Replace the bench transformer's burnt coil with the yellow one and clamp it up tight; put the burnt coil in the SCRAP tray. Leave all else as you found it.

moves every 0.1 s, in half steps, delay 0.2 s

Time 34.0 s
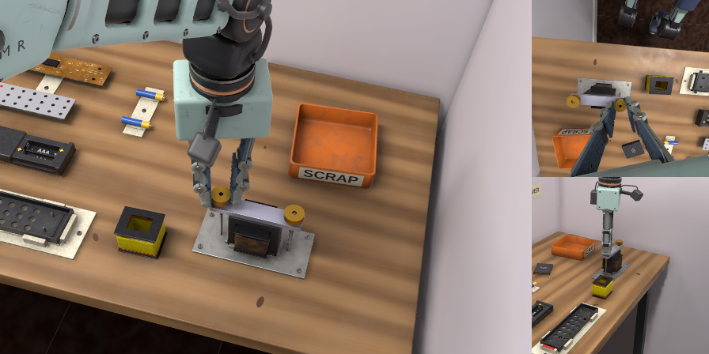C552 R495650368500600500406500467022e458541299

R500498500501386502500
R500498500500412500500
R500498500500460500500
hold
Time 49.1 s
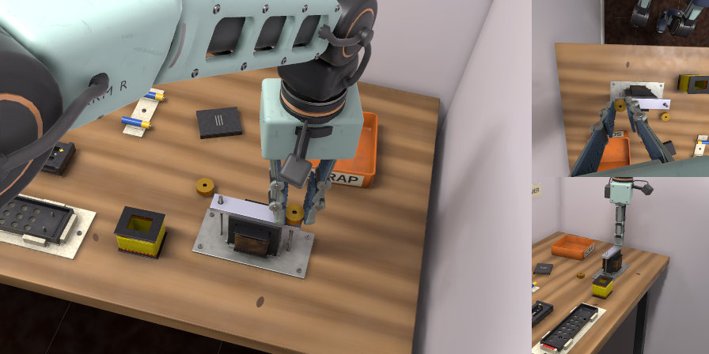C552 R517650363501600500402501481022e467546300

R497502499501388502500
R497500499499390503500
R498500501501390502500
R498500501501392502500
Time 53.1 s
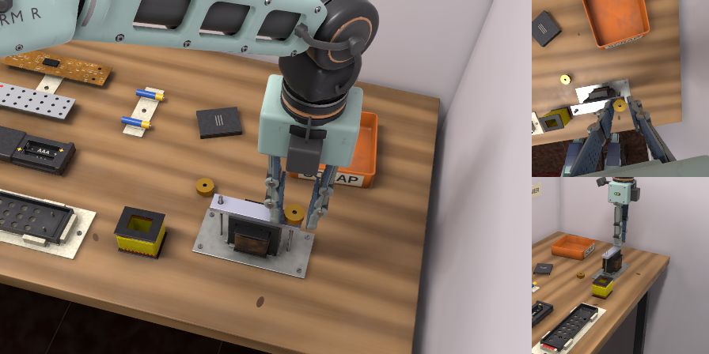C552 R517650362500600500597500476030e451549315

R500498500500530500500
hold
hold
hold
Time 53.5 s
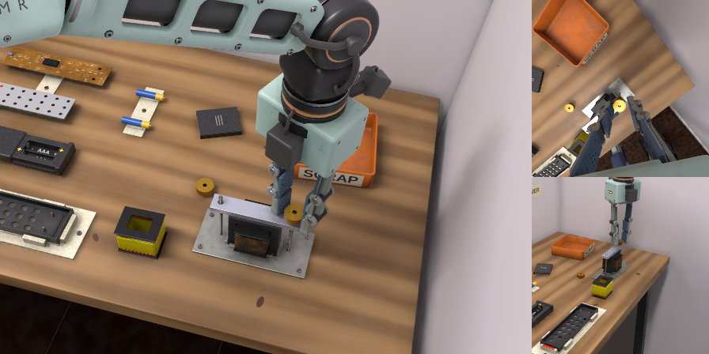C552 R517650362500600500577500437031e448551318

hold
hold
R502500499500496500500
R502500499500462500495
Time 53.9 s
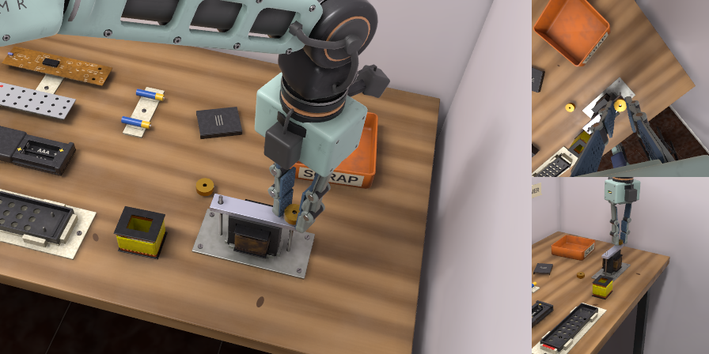C552 R517650363500600500578500437022e448551318

R502502499500418500500
R502502499500394500500
R502502499501390502500
R502502499501390502500
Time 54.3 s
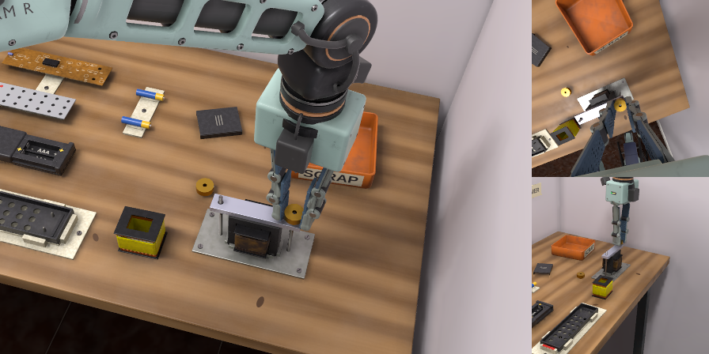C552 R517650363500600500599500484022e450549315

R500502500501388502500
R500502500499388503500
R500502500499388503500
R499502498501390502500
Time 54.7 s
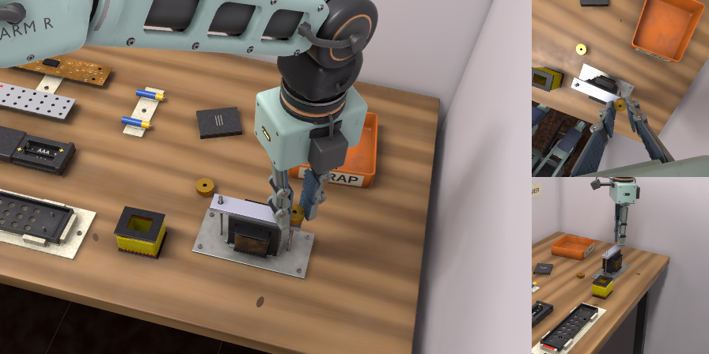C552 R517650363501600500584499555022e454548312

R499502498501388502500
R497502499499390503500
R497502499499390503500
R497502499499390503500
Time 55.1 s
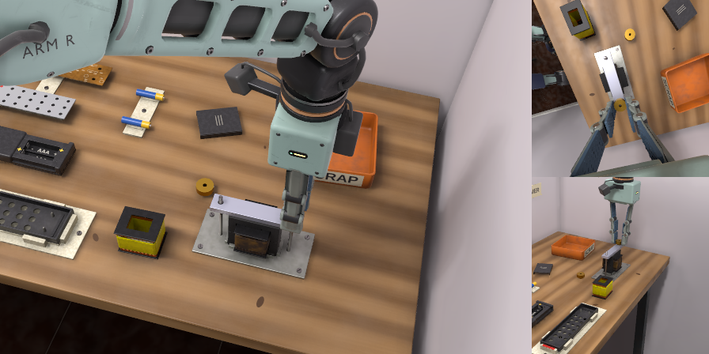C552 R517650363501600500504500600022e459546307

R497502499499390503500
R497502499499388503500
R497502497499388503500
R497502497499390503500
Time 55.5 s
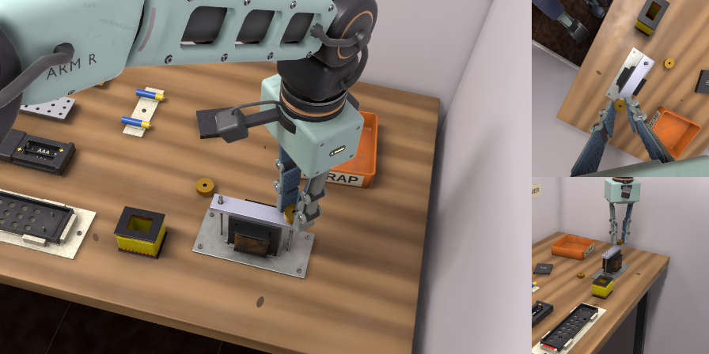C552 R517650363501600501428500569022e463546303

R497502497499388503500
R499502496499390503500
R499502496499390503500
R499502498499388503500
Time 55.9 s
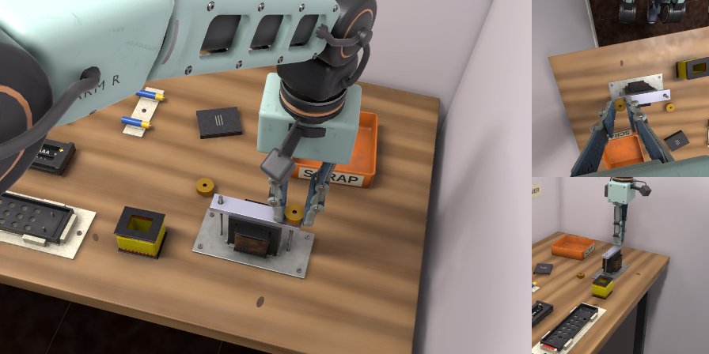C552 R517650363501600501400501492022e467546299

R499502498499388503500
R499502498499390503500
R499502498501390502500
R499502498501388502500
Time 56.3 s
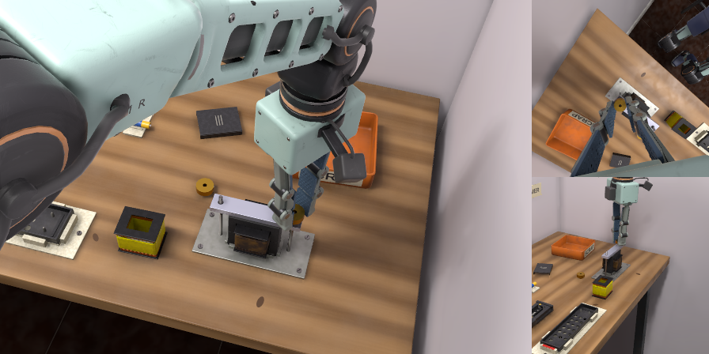C552 R517650363500600500440500420022e471547296

R500500500501392502500
R500500500500428500500
R500500500500472500500
hold
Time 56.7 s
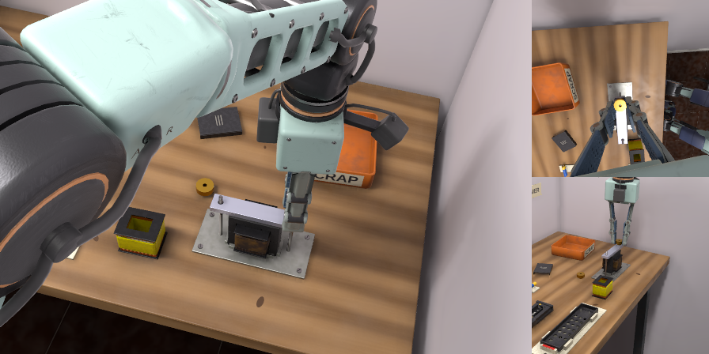C552 R517650362500600500505500400022e475548293

hold
R500500500500500500510
R500500500500500500508
hold
hold
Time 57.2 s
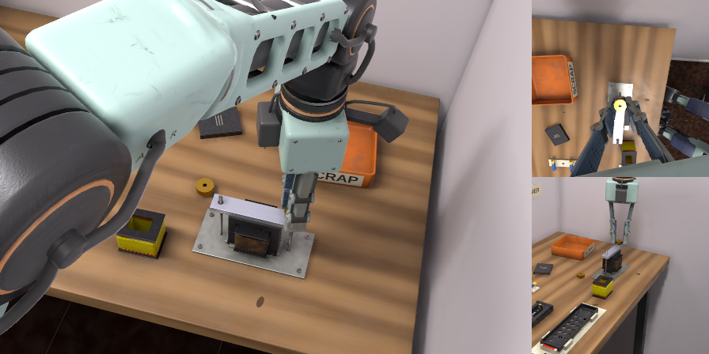C552 R517650362500600500511500401023e475548292

R500500500500518500500
R500502500500560500500
R500500500500596500500
R500500500500608500500
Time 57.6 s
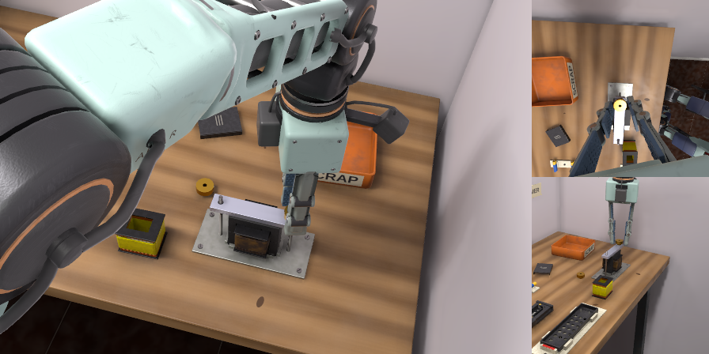C552 R517650362500600500505500400031e475548293

R500500500499610498500
R500500500497612499500
R500500500498610501500
R502500499500610500500
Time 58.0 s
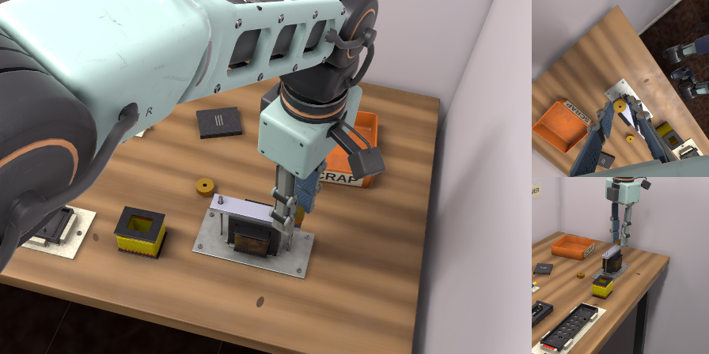C552 R517650362500600500426500433030e469547297

R500500500499612498500
R500500500499610498500
R500500500499610498500
R499500498500610500500
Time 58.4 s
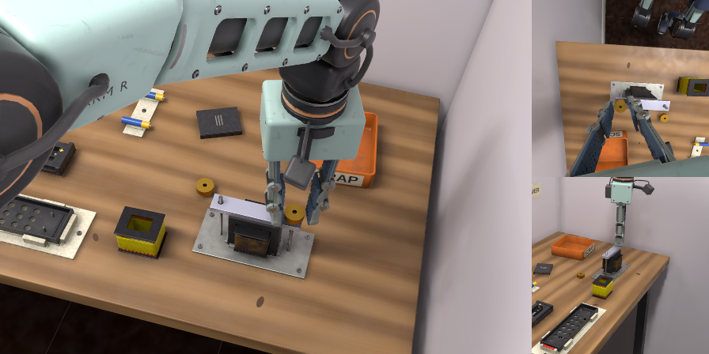C552 R517650362500600500400500500031e466546300

R500500500500612500500
R502500499500612500500
R500500500499610498500
R500500500497610499500
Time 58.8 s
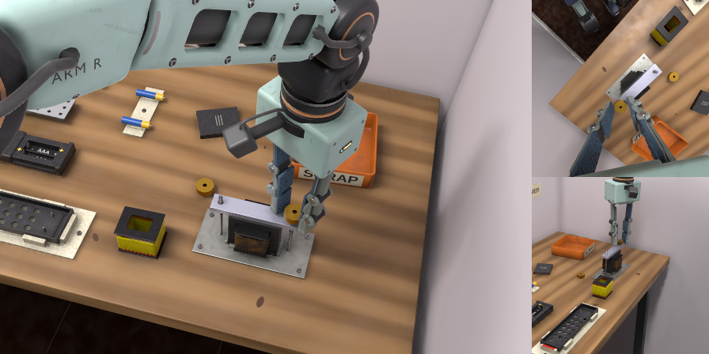C552 R517650362500600500434500575030e462546304

R500500500500610500500
R500502500500610500500
R500500500499612498500
R500500500499610498500e485502513
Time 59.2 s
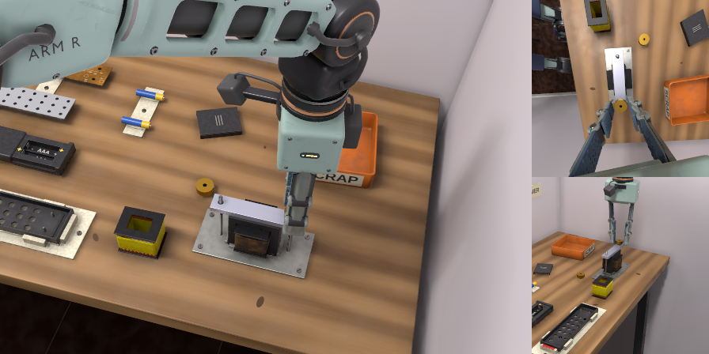C552 R517650362500600500512500599031e458547308

R500500500499612498500
R502500499499612498500
R500500500499612498500
R499500498500612500500
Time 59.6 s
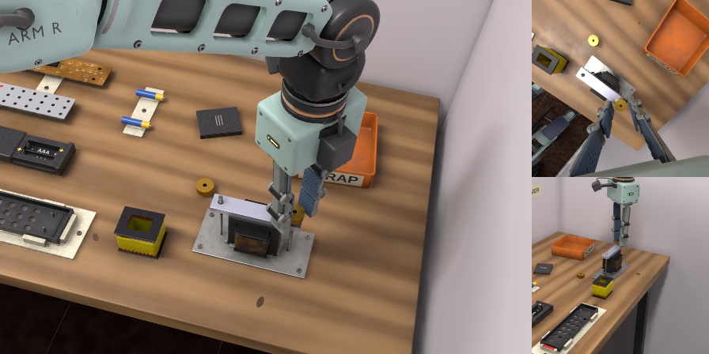C552 R517650362500600500582500557030e454548311

R500500500500612500500
R501500502499610498500
R500500500499594498488
R499500498500550500500
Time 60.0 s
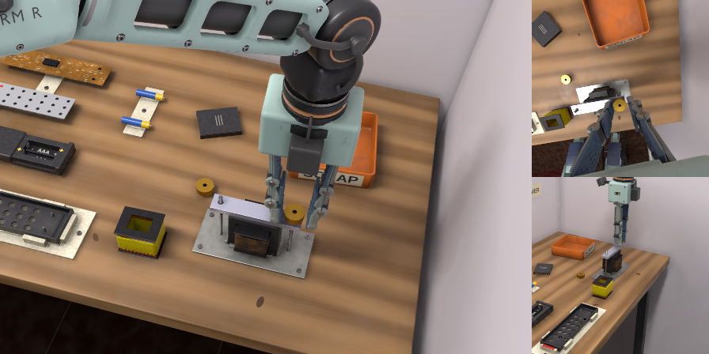C552 R517650362499600500597501476031e450549316

R500500500500514500500
hold
R502500499500482500500
R502500499500438500495
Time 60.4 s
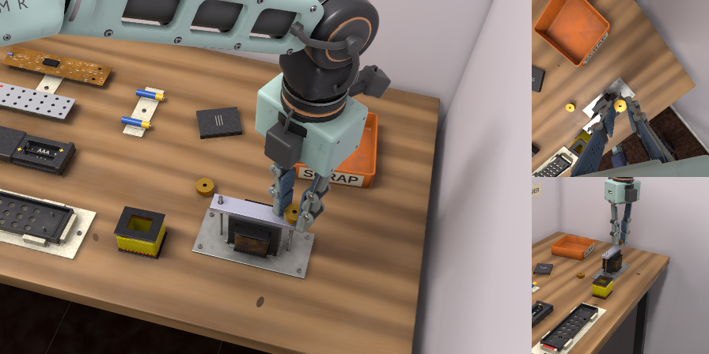C552 R517650363499600500578501437022e448551318

R502500499500402500500
R502500499500390500500
R502500499500390500500
R500500500501390502500
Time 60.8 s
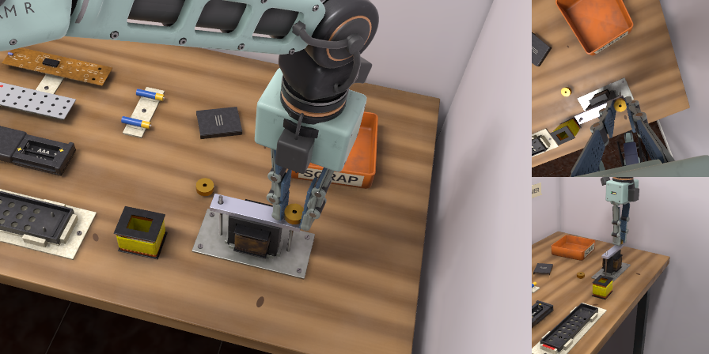C552 R517650363500600500597500474022e450549316

R500500500501390502500
R500500500501388502500
R499500498499388503500
R499500498499388503500
